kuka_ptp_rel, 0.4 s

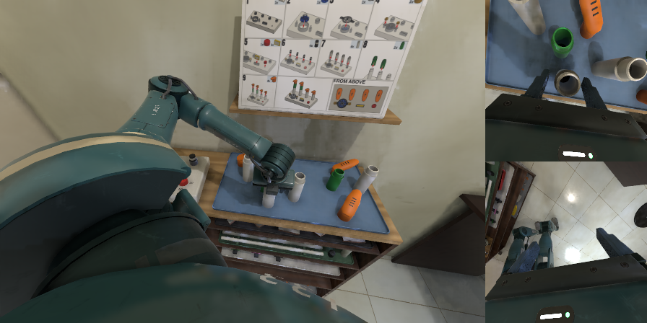R joints 89 92 -67 132 -75 106 -138, 282 -361 257, 0 0 -100, 0 -100 0, 110. L joints 94 61 -114 130 -124 82 115, 393 282 90, 30 25 -92, 64 -77 0, 63. Torso joints 414. Base. Head 49 41. Camera 84 64 530, 49 57 -66, 76 -65 0

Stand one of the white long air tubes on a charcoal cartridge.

L: PTP_REL {A1 -0.02, A2 -0.03, A3 -0.01, A4 -0.06, A5 -0.02, A6 0.00, A7 -0.01}
L: GRIP(34.5)
